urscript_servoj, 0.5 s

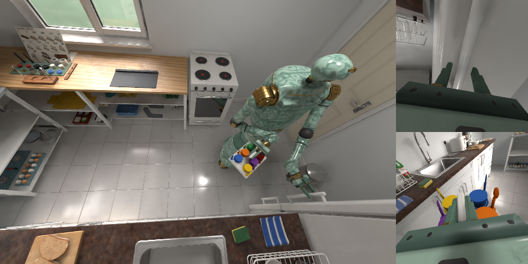R joints -6 16 -43 123 -13 -145 -44, 303 -275 195, 46 -83 -31, -87 -49 1, 16. L joints 33 -5 -52 48 -60 -68 -52, 618 75 149, 97 25 0, -25 97 0, 45. Torso joints 483. Base. Camera 536 -792 1081, -47 16 -87, 17 98 9
servoj([-0.1096, 0.2731, -0.7541, 2.1436, -0.2304, -2.5311, -0.7617]) # right
rq_move(218) # right
servoj([0.5800, -0.0788, -0.9041, 0.8449, -1.0459, -1.1788, -0.9020]) # left
rq_move(150) # left
set_torso([0.483])
set_base([0.000, 0.000, 0.0000])

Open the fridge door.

servoj([-0.1094, 0.2711, -0.7556, 2.1472, -0.2331, -2.5356, -0.7642]) # right
rq_move(255) # right
servoj([0.6278, -0.0956, -0.9061, 0.7593, -1.0548, -1.1488, -0.8672]) # left
set_base([0.000, 0.000, -0.0003])
